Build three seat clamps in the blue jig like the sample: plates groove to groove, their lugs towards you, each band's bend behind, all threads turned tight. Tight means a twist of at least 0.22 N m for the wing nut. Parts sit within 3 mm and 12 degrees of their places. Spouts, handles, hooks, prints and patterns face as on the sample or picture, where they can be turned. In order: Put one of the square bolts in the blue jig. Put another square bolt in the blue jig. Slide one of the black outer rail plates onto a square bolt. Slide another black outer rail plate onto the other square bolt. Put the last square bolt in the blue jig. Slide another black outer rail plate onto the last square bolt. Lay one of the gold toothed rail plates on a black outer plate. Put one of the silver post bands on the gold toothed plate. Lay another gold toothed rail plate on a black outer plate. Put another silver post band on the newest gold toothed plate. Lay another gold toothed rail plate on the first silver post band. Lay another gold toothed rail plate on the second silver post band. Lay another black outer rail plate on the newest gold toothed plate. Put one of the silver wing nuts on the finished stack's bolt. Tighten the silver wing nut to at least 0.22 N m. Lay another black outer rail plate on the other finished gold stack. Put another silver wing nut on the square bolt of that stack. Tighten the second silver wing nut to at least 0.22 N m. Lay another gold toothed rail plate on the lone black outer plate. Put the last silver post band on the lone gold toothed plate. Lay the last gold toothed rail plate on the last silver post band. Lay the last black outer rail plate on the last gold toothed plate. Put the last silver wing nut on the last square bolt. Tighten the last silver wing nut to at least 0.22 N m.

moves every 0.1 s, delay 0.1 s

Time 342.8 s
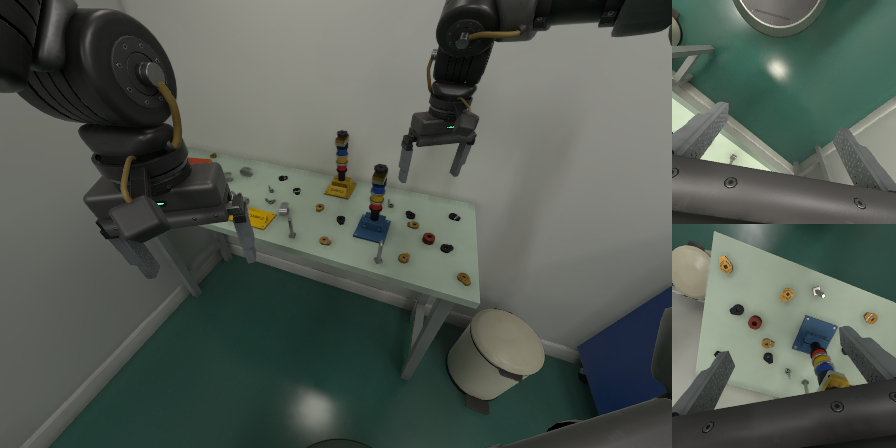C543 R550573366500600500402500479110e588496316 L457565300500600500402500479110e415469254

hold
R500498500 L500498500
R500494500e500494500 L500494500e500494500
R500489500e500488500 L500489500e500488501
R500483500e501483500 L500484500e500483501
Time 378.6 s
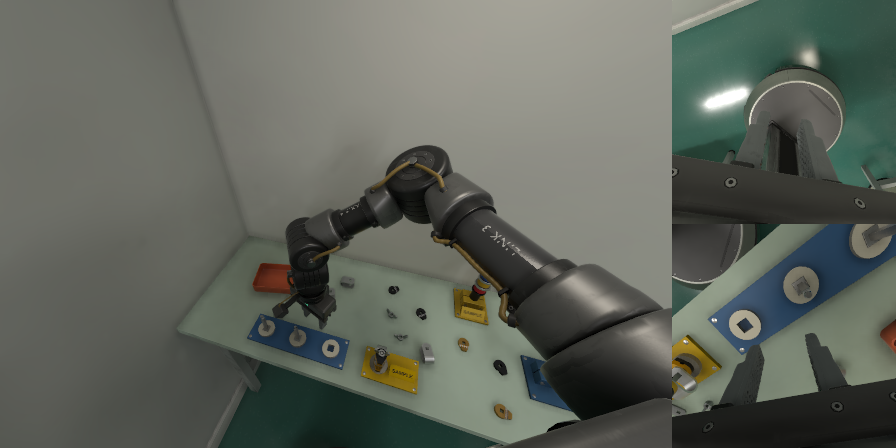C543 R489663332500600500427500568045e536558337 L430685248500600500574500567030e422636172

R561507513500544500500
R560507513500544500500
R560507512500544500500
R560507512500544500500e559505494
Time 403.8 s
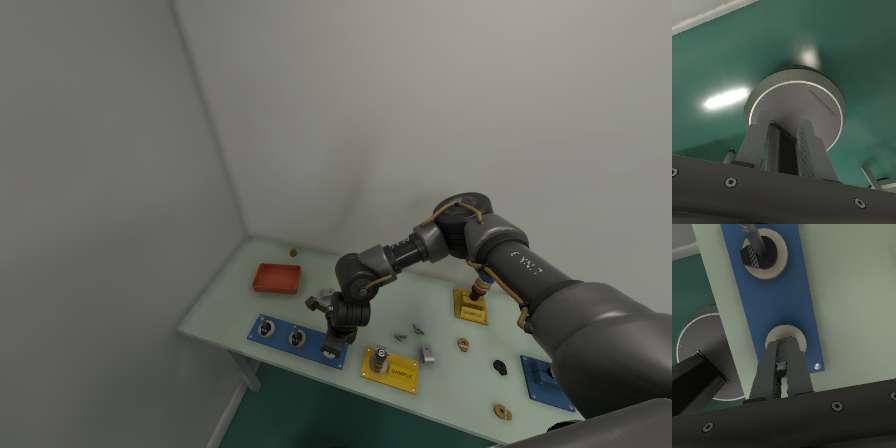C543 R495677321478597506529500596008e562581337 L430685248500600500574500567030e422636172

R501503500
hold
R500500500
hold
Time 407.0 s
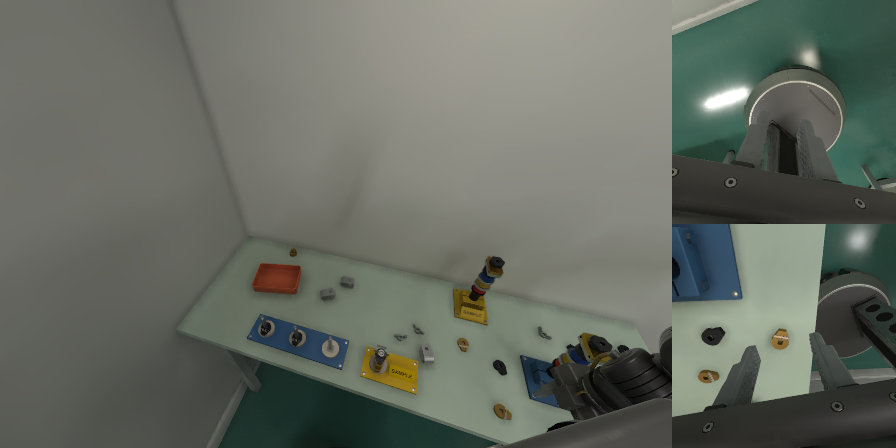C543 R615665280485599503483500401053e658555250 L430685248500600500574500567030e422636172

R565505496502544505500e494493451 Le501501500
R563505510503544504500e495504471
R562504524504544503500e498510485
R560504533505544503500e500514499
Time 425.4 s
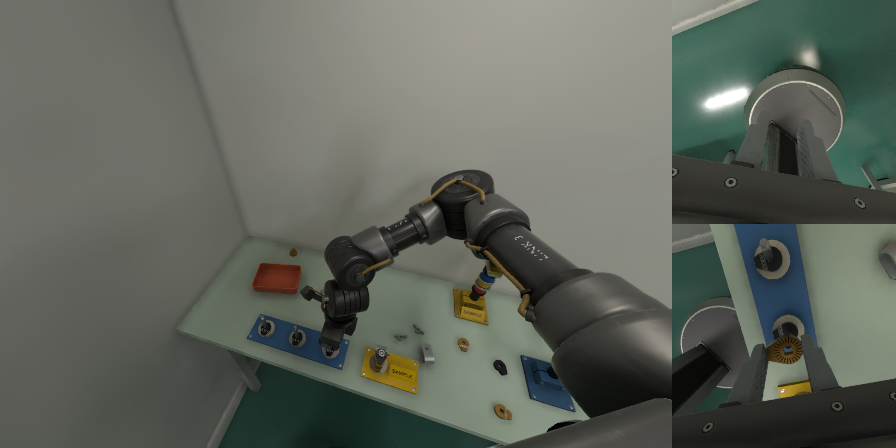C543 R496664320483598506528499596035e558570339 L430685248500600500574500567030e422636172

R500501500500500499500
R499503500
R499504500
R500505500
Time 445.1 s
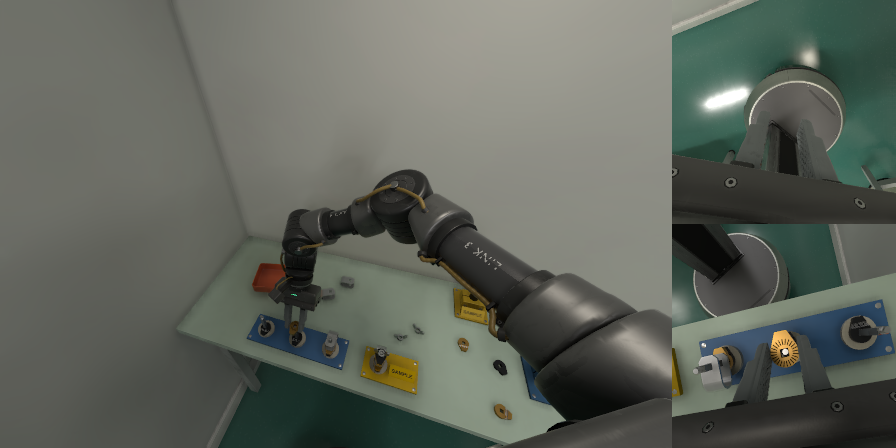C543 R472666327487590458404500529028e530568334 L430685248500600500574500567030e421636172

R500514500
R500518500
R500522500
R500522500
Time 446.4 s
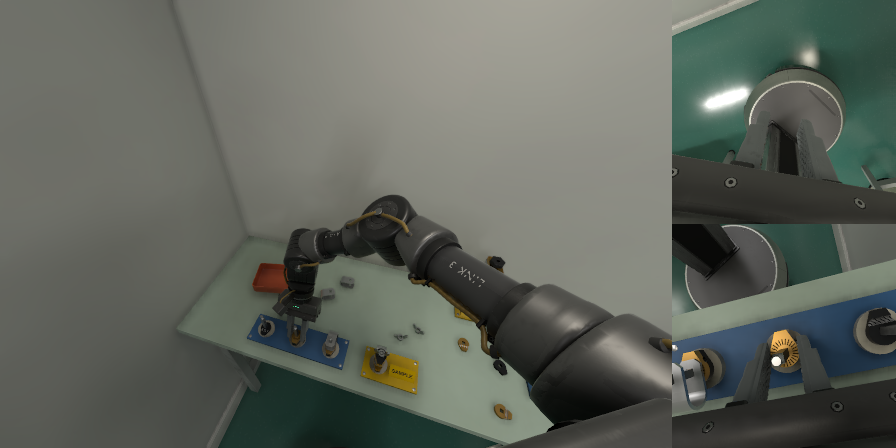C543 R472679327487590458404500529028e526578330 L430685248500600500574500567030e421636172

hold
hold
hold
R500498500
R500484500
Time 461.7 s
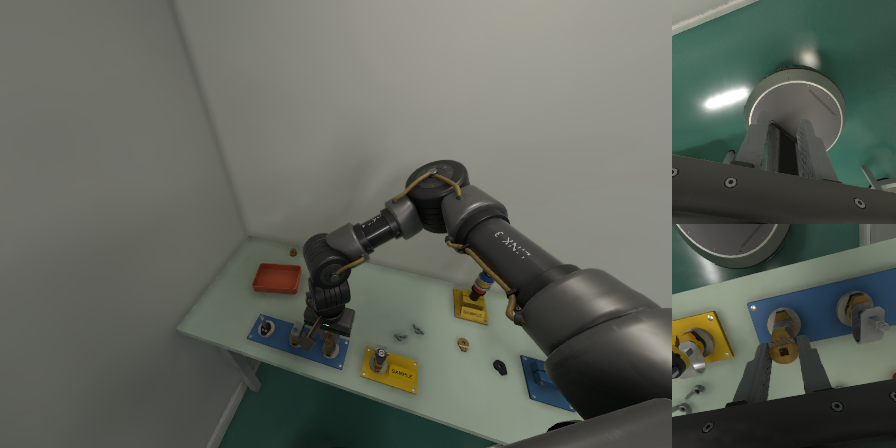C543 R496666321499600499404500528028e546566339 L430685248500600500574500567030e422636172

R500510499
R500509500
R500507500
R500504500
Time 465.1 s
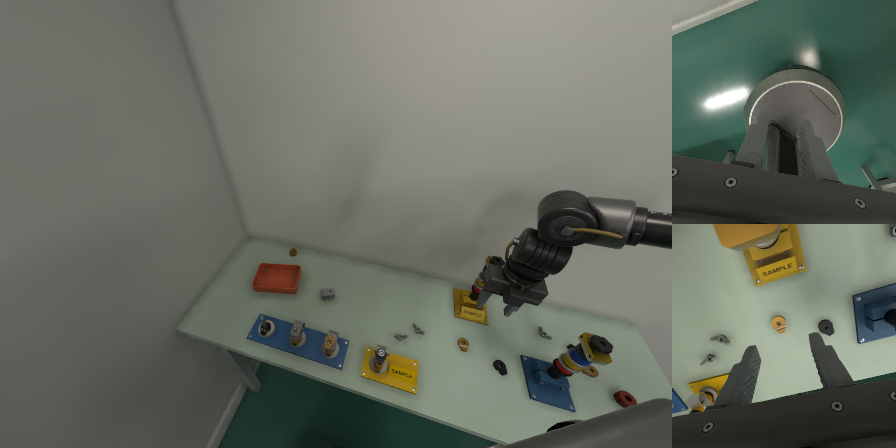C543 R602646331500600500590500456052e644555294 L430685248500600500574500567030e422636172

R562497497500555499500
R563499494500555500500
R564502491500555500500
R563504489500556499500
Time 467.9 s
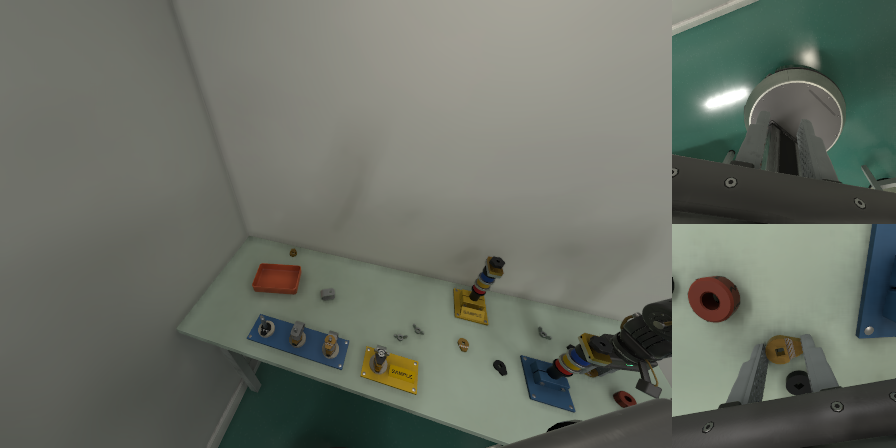C543 R669687308500600500401500512035e652565277 L430686248500600500574500567030e422636172

hold
R498485503500498500500
R495469509500496500500
R490457521500493500500
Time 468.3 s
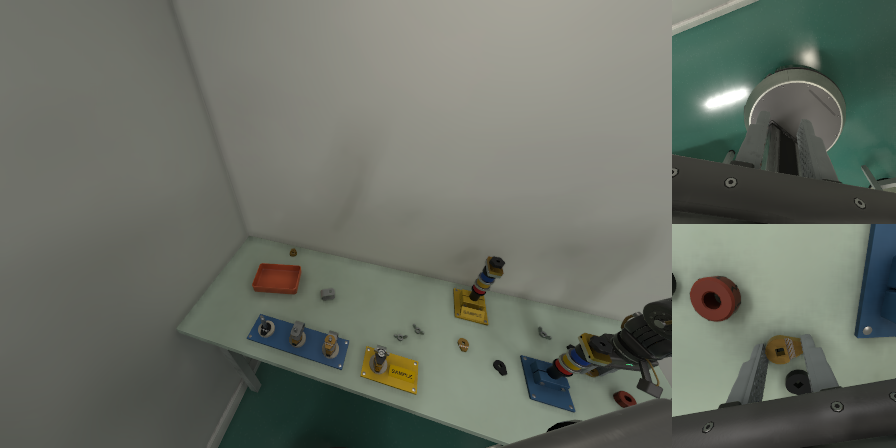C543 R669685308500600500401500511035e653563275 L430685248500600500574500567030e422636171

R485452532500490500500
R479452538499488500500
R473456539499488500500
R461464533499488500500
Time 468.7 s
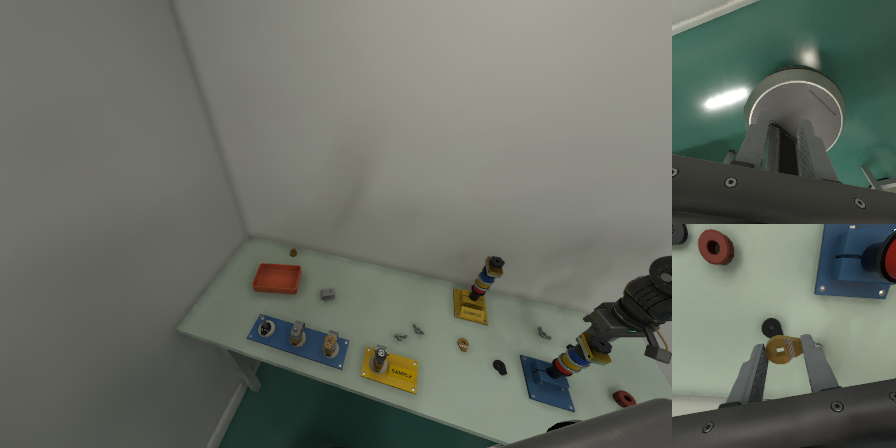C543 R663665321500600501400500497035e654559272 L430686248500600500574500567030e422636172

R449474523500488500500
R440485512500488500500
R435493504500488500500
R434499499500488501500
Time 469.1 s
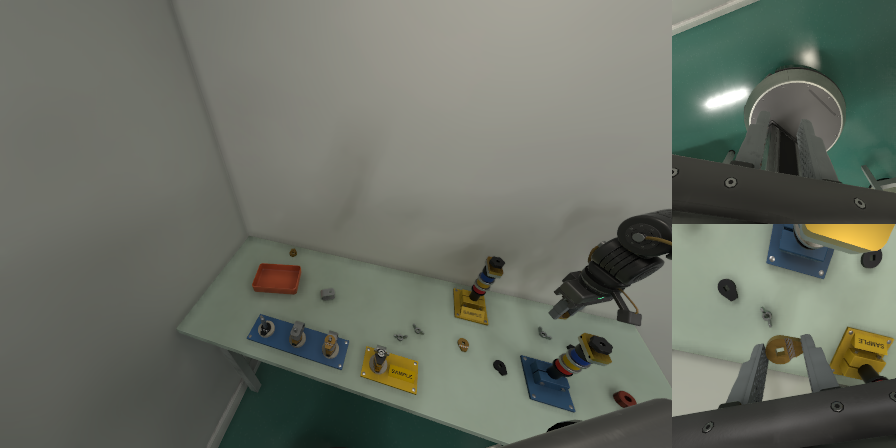C543 R642653331501600500402501479035e652558278 L430685248500600500574500567030e422636172

R434502498499489501500
R433502499499489501500
R434502499500488501500
R434502498500488500500e476502542
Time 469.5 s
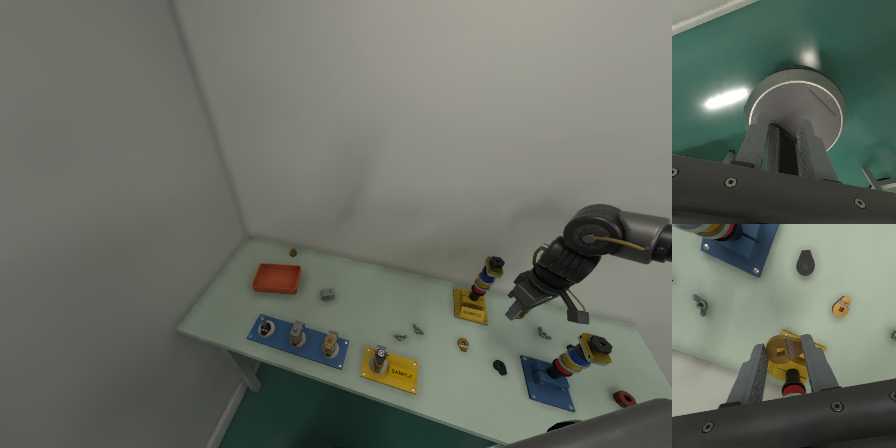C543 R613653331500600500408500462035e648559288 L430685248500600500574500567030e422636172

R434502498500488500500
R435502499500488501500
R434503498499488501500
R435503498499489500500e451504548
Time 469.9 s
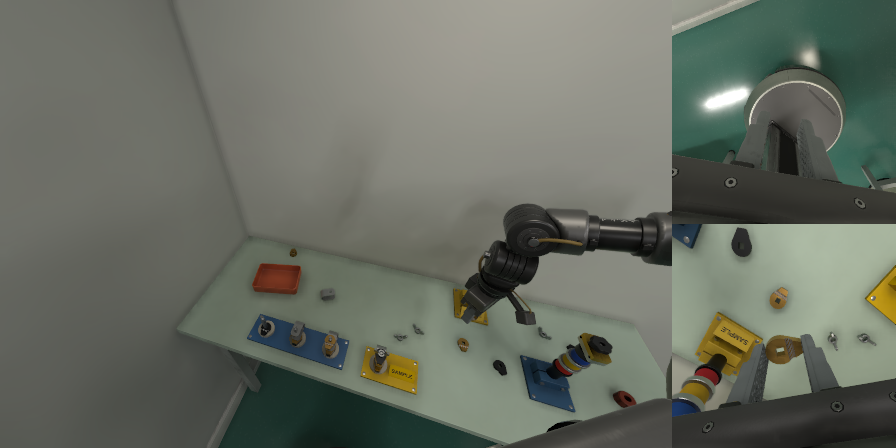C543 R584654330500600501416500445035e635561308 L430686248500600500574500567030e422636172

R435502499500489500500e442495548
R434501499500488500500e437493544
R434501499500488500500e435497537
R435502498500488500500e436504529
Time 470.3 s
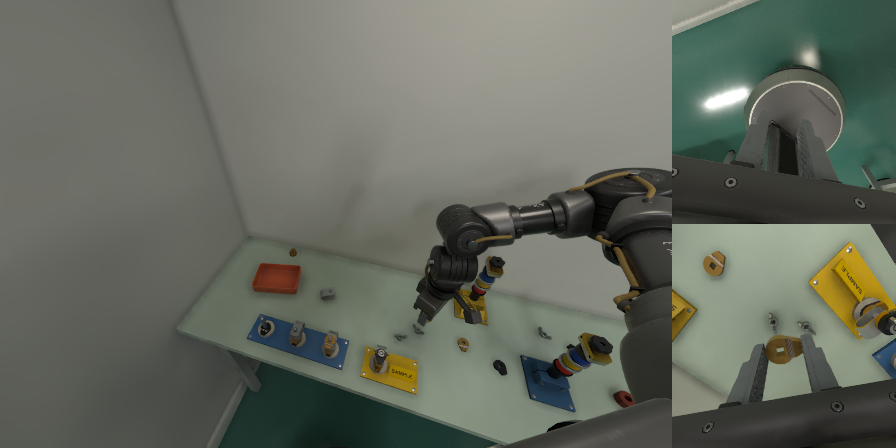C543 R555655329500600500427500431035e610561328 L430685248500600500574500567030e422636172

R435502498500488501500e435506522
R434503498500489501500e429497518
R435502499500489500500e429492513 Le499502500
R435501499500488500500e431498506
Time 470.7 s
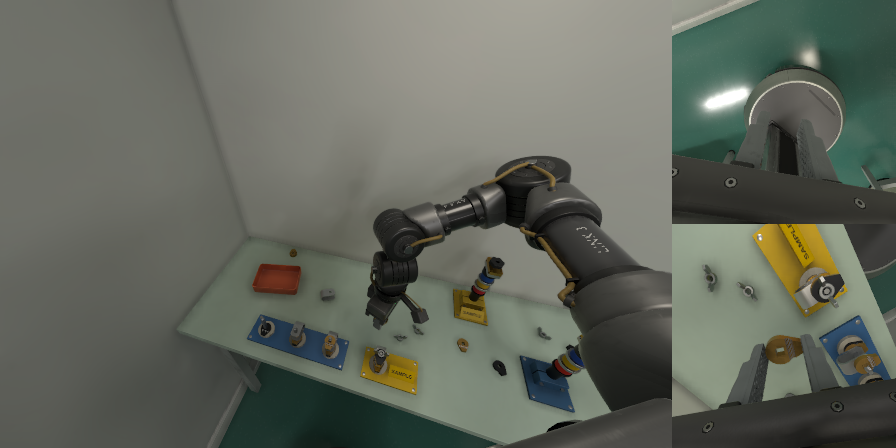C543 R526657328500600500440500420035e579562339 L430686248500600500574500567030e422636171

R434502498500488501500e435502500
R436502498501489501500e438502496 Le500501500
R436503499501488501500e437504491
R438505499500489501500e441506487
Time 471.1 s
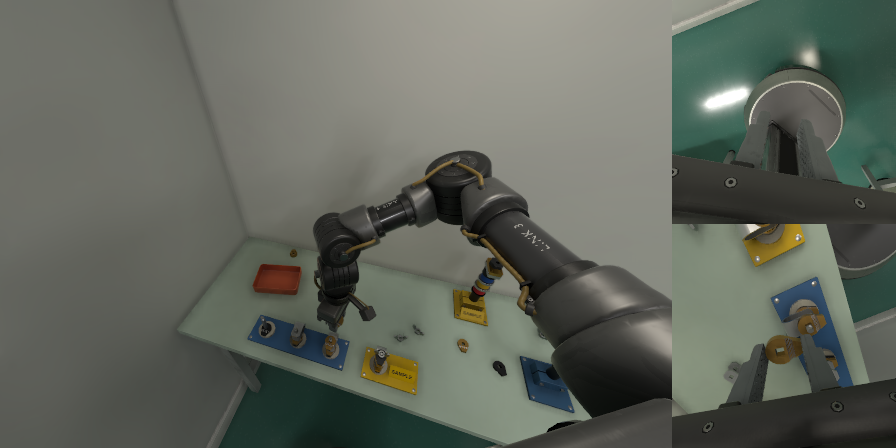C543 R497658327500600500456500410035e550562340 L430686248500600500574500567030e422636172

R443507499500490500500e447506484
R461514499501492500500
R480517499501495501500
R494511500500498501500
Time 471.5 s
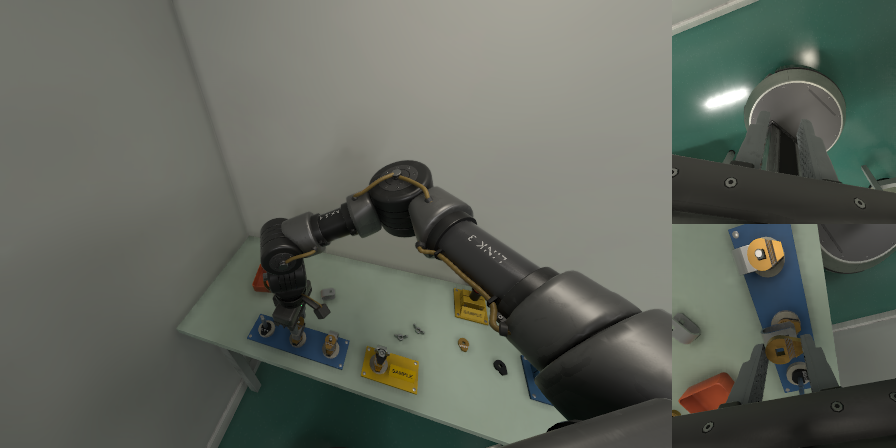C543 R474661327501600500470500405035e528564333 L430685248500600500574500567030e422636172

Re500508499
hold
hold
R500502500500500499500
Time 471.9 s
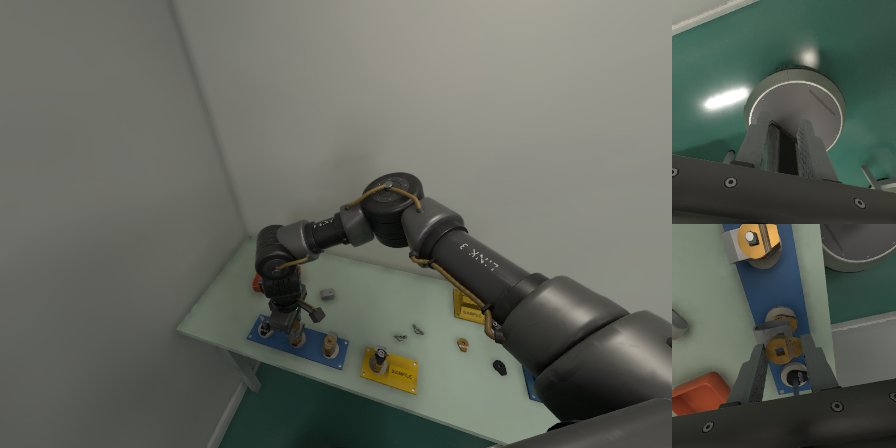C543 R472664327500600500472500404035e526568332 L430686248500600500574500567030e422636172

R500503500
R501504500500500499500
R501506500
R500508500
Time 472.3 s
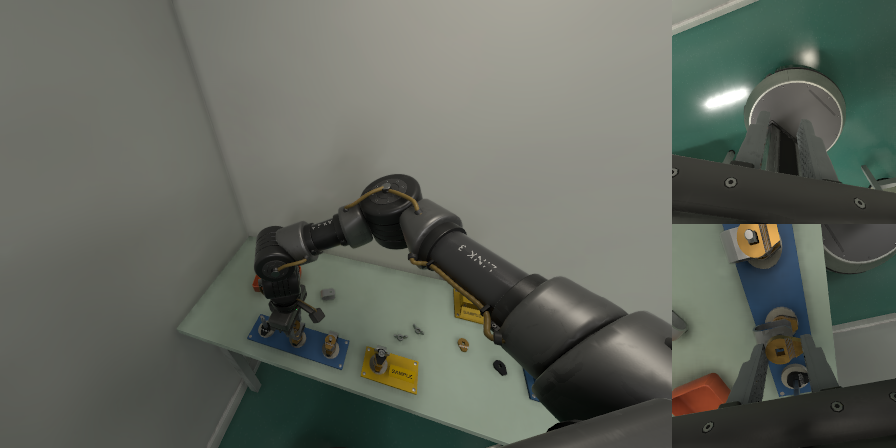C543 R472666327501600500472500404035e525569332 L430686248500600500574500567030e422636172

R500509500
R500509500
R500509500
R500507500
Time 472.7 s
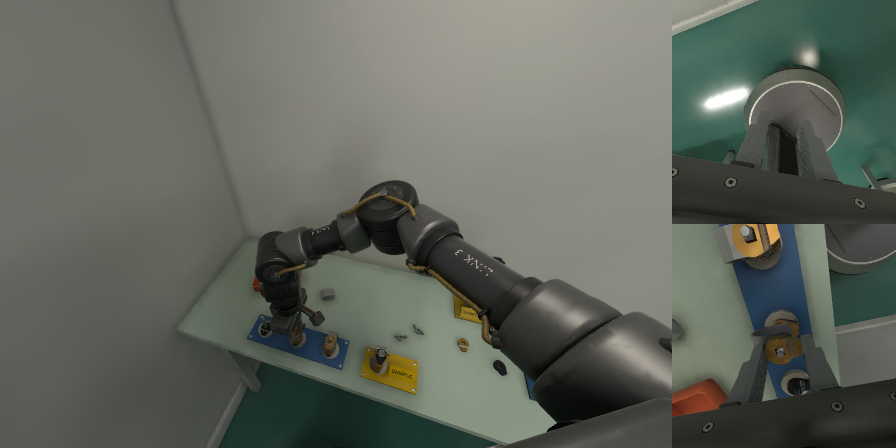C543 R472670327501600500472500404035e524571331 L430686248500600500574500567030e422636172

R500505500
hold
hold
hold
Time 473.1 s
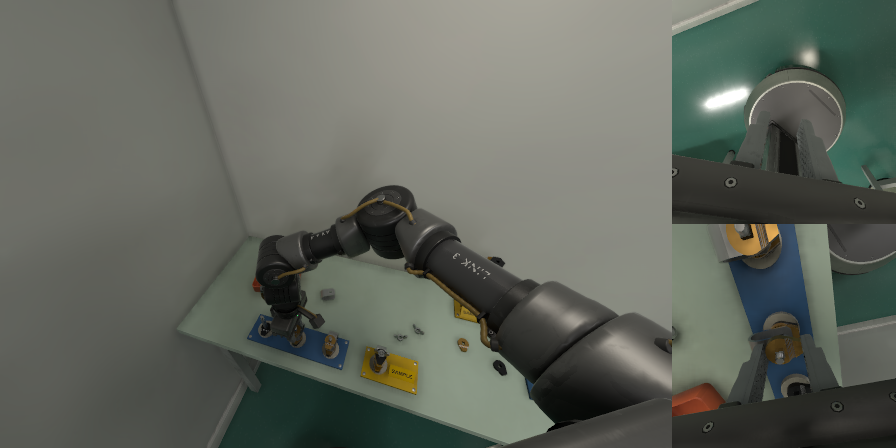C543 R472672327501600500472500404035e524573330 L430686248500600500574500567030e422636172

R501500500500500500514
hold
R500500500
hold
hold
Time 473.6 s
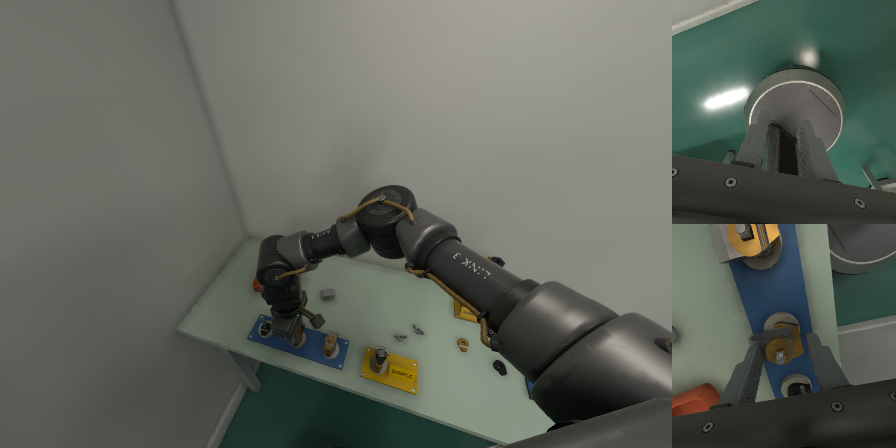C543 R472672327501600500472500404049e524573330 L430686248500600500574500567030e422636172

hold
R500493500500501500495
R501480500
R511476500500503500500
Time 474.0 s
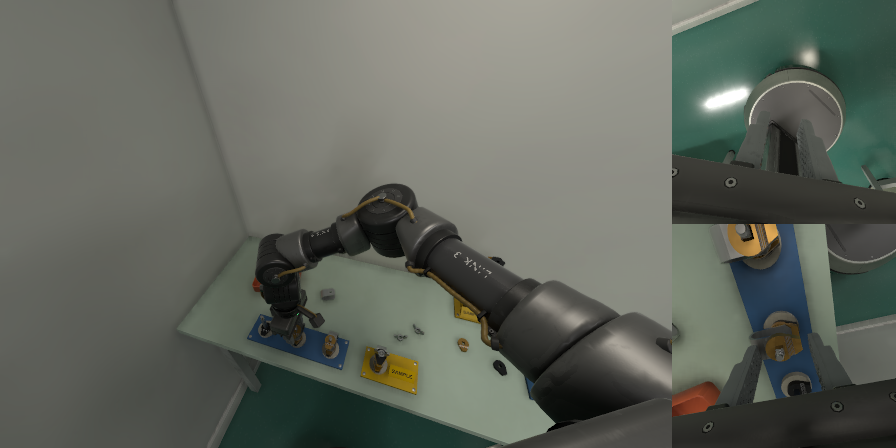C543 R472670327501600500471500404049e524573331 L430686248500600500574500567030e422636172

R528481499499506500500e529484514
R545491499499510500500
R558498500500513500500
R564503499500514500500
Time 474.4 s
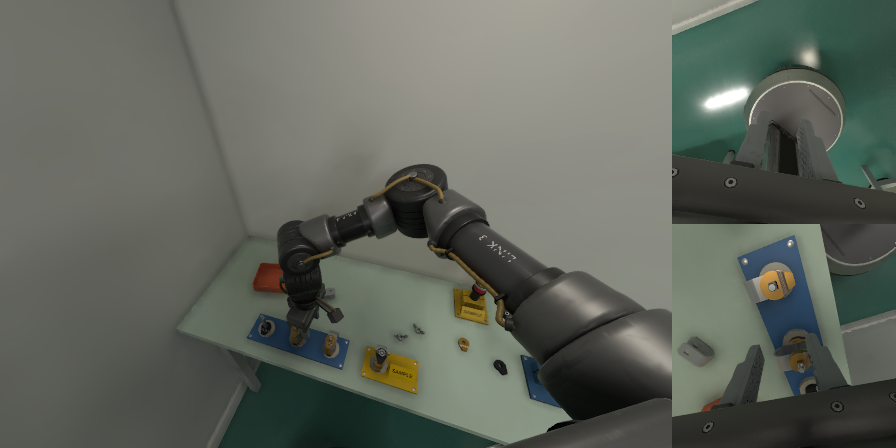C543 R487662327501600500460500408044e536566336 L430685248500600500574500567030e422636172

R566505498500514500500
R564505498500514500500e562502503
R563505498499514500500e563499499
R564505499499514500500e565499494
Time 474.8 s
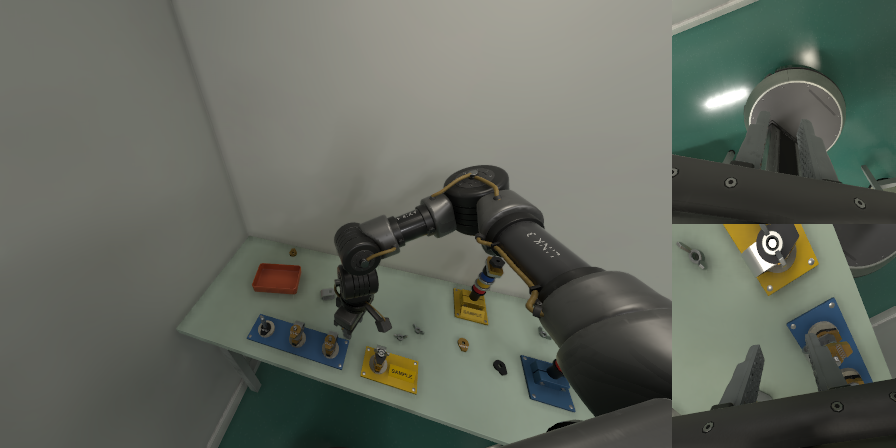C543 R515664326501600500441500419044e563568340 L430685248500600500574500567030e422636172

R564505499500514500500
R566506499500514500500
R565506498500514500500
R563505498500514500500
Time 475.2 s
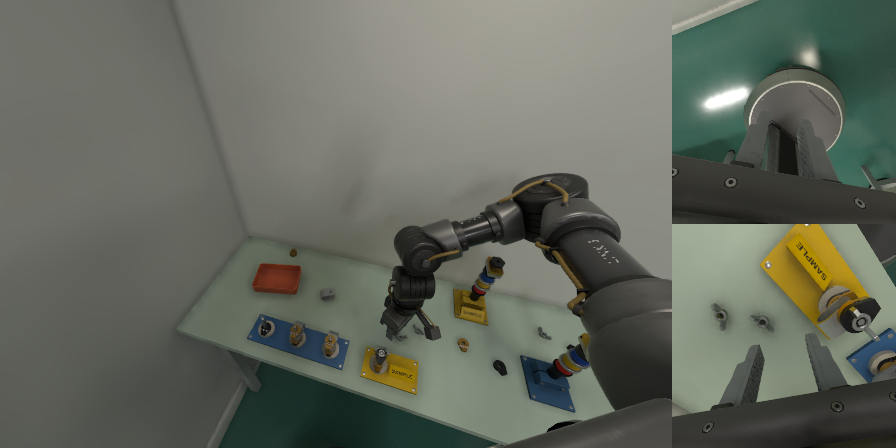C543 R544667326500600499425500434044e593569335 L430686248500600500574500567030e422636172

R564505496500514499500e561495468
R564505493500514499500e558494463
R563505490500514500500e556494457
R563505485500514500500e552495452
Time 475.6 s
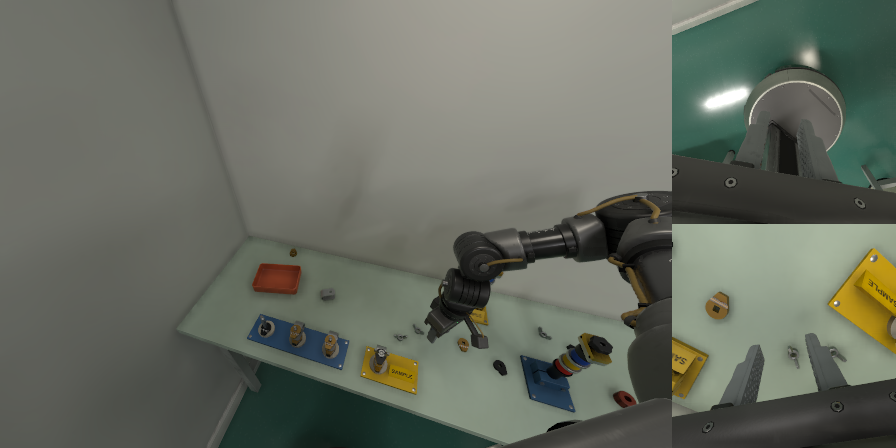C543 R572669324500600500413500451044e620568320 L430686248500600500574500567030e422636172

R562505481500514500500e546495449
R559506479501514500500e541492448
R557507478501514500500e534493448
R547511481500512500500
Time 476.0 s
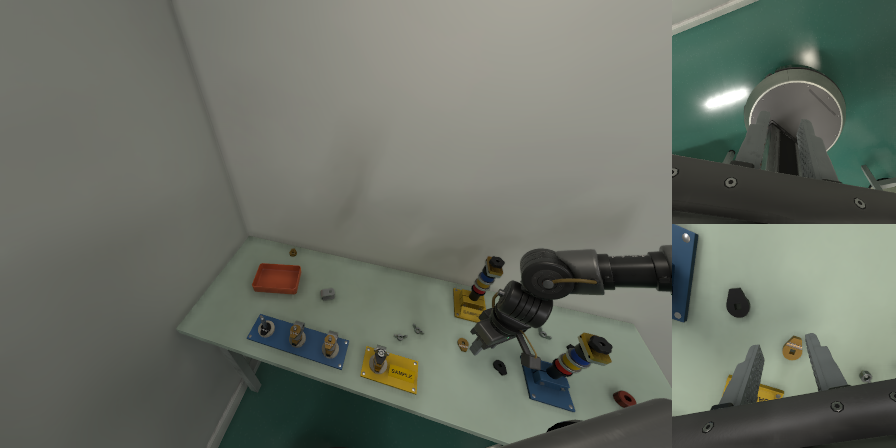C543 R602672314500600500403500474044e645564292 L430685248500600500574500567030e422636172

R531517488500508500500
R516515495500505499500
R505508499
R500502500
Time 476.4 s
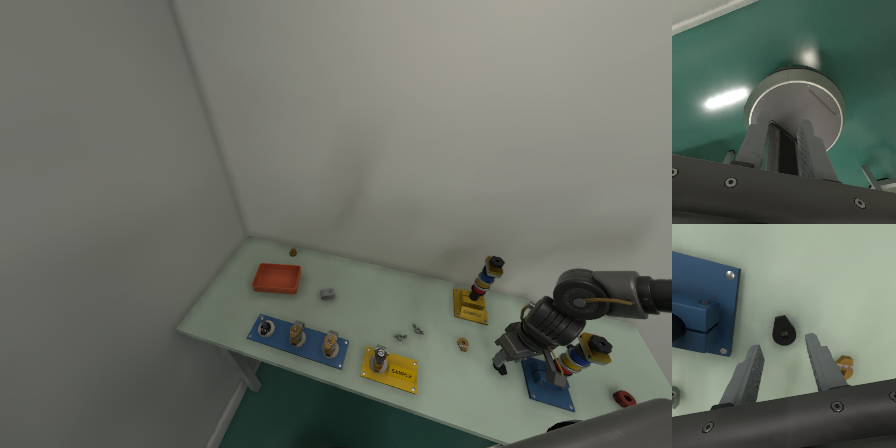C543 R611678311500600500402500482044e648564287 L430685248500600500574500567030e422636172

hold
hold
hold
R499511500
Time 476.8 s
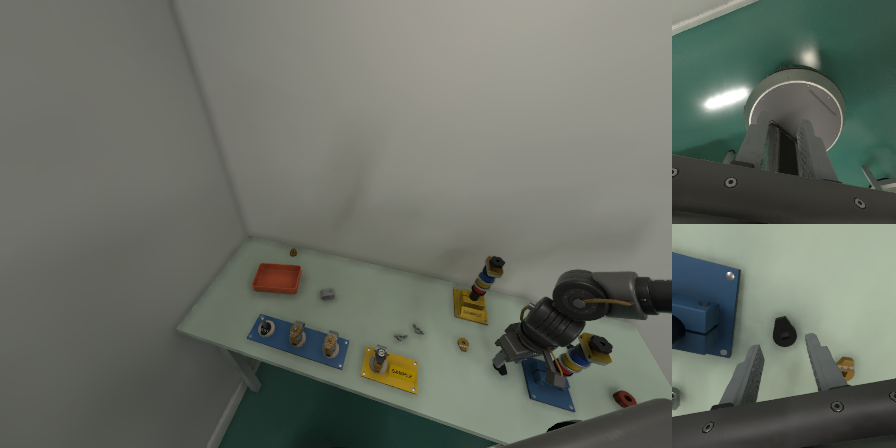C543 R611678311500600500402500482044e648565287 L430685248500600500574500567030e422636172

R499521500
R500521500
R500515500500500500460
R500509499500500500460
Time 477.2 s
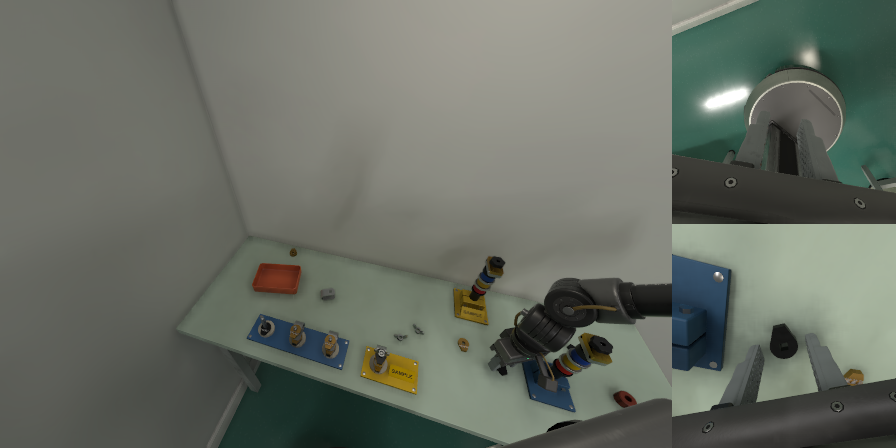C543 R611685311500600500402500482044e646568290 L430685248500600500574500567030e422636171

R500503499500500500460
R500500500500500500471
hold
hold
hold
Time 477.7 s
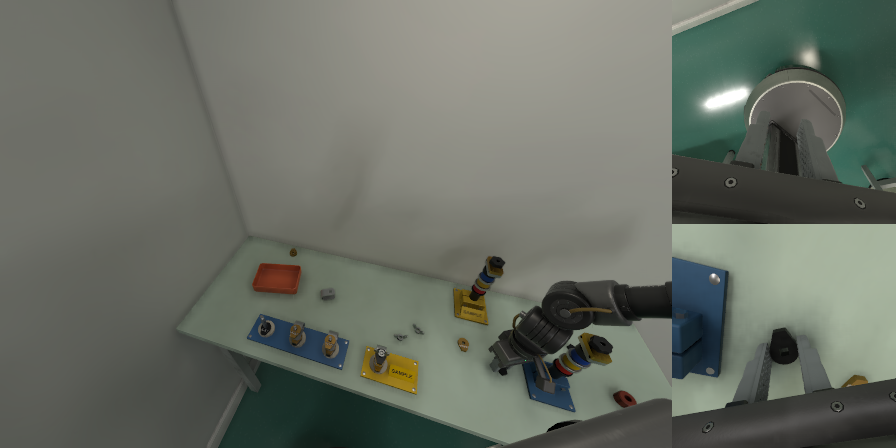C543 R611687311500600500402500482028e645569291 L430685248500600500574500567030e422636172

hold
R496489502500492500500
R489478504500481500500
R476478509500465500500
R464483514500452500500e485498526
